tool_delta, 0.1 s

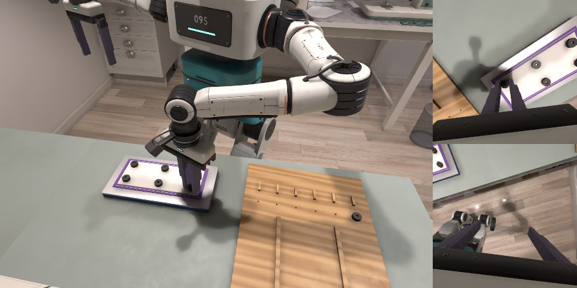R -402 357 842, 0 100 0, -82 0 57, 128. L -67 539 429, 0 100 0, -82 0 57, 21. Base. Camera 587, 0 67 74, 100 0 0

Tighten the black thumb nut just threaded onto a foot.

R500500500 L500500500500500554479 B500500500
